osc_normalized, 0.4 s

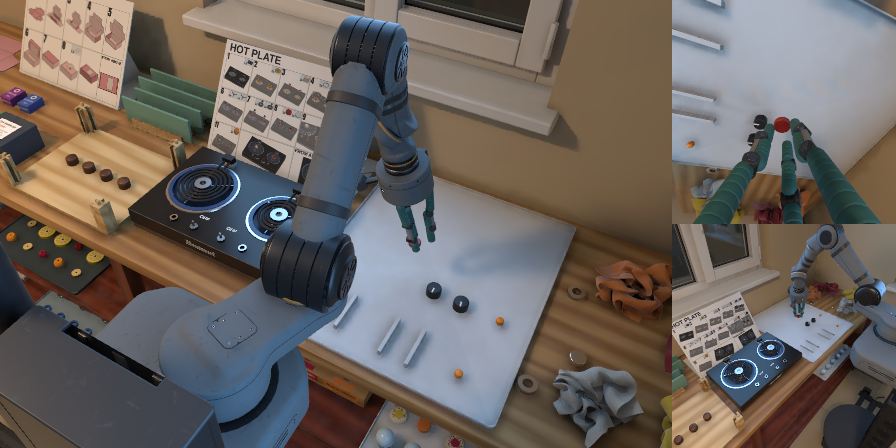R 593 -70 111, 13 -23 -96, 52 85 -13, 29. Base. Camera -229 -335 982, 62 35 -70, 50 -87 1

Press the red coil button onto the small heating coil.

[-0.107, 0.588, 0.049, 0.000, 0.000, 0.000, 0.67, 0.000, 0.000, 0.000]
